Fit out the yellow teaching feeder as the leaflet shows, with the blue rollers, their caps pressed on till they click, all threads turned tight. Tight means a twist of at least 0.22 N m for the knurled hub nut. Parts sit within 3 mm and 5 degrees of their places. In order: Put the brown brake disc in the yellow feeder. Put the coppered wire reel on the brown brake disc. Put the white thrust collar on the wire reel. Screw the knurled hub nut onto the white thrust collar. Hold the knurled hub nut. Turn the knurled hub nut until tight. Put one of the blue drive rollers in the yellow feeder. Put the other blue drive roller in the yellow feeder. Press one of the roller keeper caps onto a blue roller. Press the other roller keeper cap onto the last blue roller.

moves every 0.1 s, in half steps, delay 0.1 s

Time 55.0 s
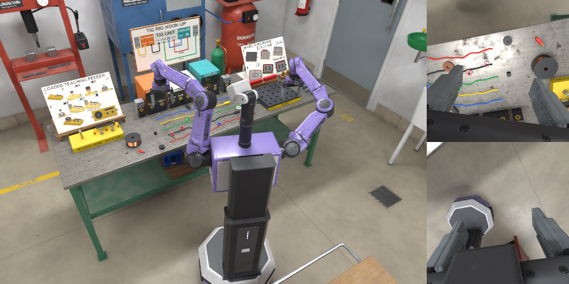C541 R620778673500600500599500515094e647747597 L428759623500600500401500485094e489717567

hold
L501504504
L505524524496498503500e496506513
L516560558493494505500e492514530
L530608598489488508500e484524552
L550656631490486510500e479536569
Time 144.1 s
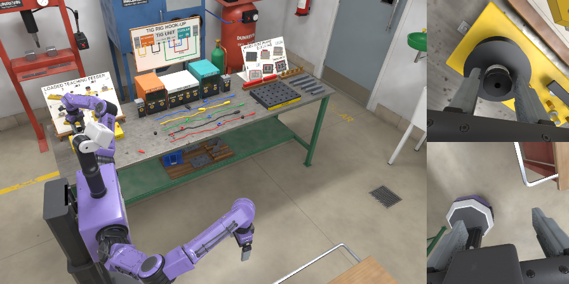C541 R525778410500600500535500406094e456747368 L292816631500600500538500592048e361746585

L500500500500364500500e505510505
L500498500500362500500
L500498498498360500500
L500500500500360498500e503508505
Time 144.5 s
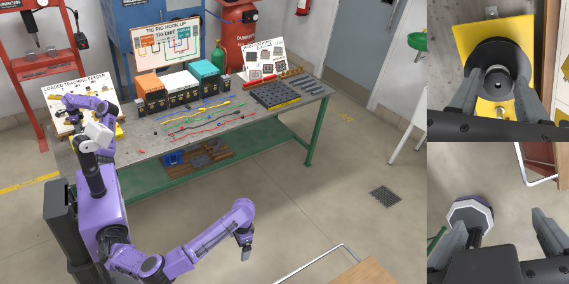C541 R525778410500600500535500406094e456747368 L292816631500600500460500592048e362747586

L500500500500360498500
L500500500500362500500
L500500500500362500500e503506504
L500500500500362500500
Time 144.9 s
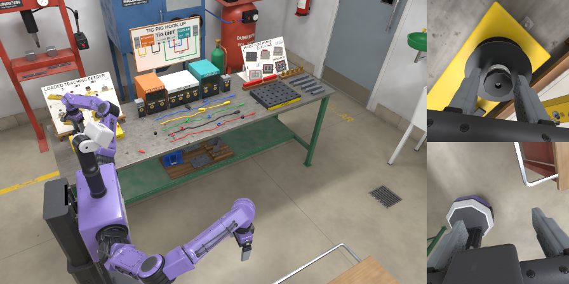C541 R525777410500600500535500406094e456747368 L292816631500600500405500531048e363748587

L500500500500362498500
L500500500500362498500e501506504
L500500500500360498500
L498500500500360500500
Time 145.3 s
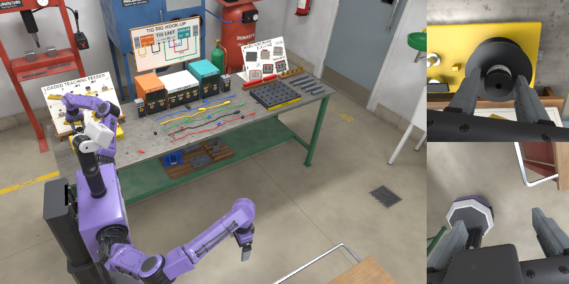C541 R525777410500600500535500406094e456747368 L292816631500600500413500451048e363749587

L500500500500360500500e502506502
L500500500500362500500
L500500498500362498500
L500500500500362498500e500504502
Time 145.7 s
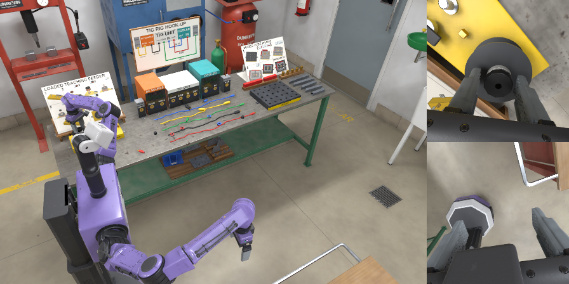C541 R525778410500600500535500406094e456747368 L292816631500600500479500402048e363750587

L500500500500362500500
L500500500500362500500
L500500500500360500500e502504502
L500498500500360500500
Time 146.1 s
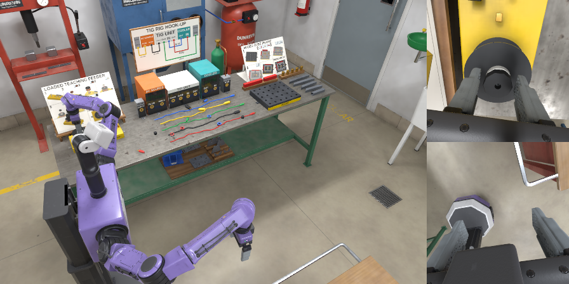C541 R525778410500600500535500406094e456747368 L292816631500600500558500419048e363750588

L500498500500366500500
L500500500500398500500
L500500500500436500500e503504504
L500500500500470500500
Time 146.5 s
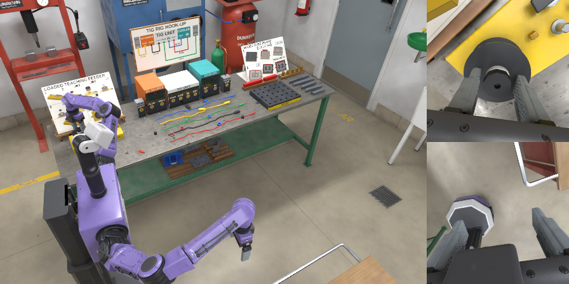C541 R525778410500600500535500406094e456747368 L292816631500600500598500478048e363750588

hold
L500500500
hold
L500500498500502500460
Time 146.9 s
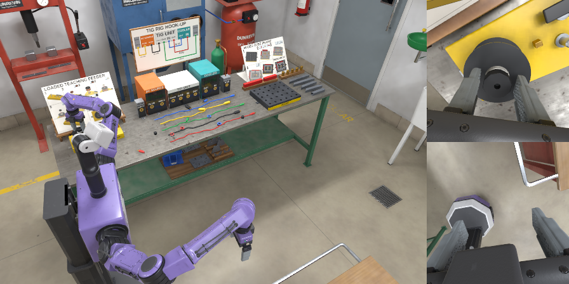C541 R525778410500600500535500406094e456747368 L292816631500600500599500487048e364751588

L500500500500500500460
L500500500500500500463
hold
L500500500500508500500
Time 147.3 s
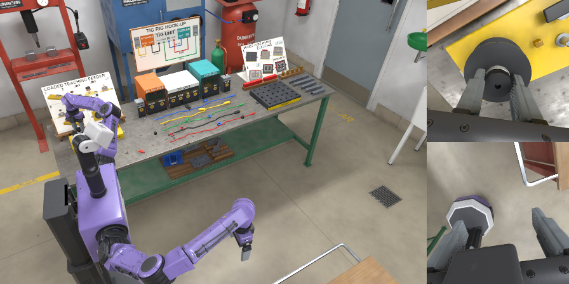C541 R525778410500600500535500406094e456747368 L292816631500600500599500487037e364751588

L500500500500546500500
L500500500500592500500
L500500500500624500500e500498498
L500500500500636500500
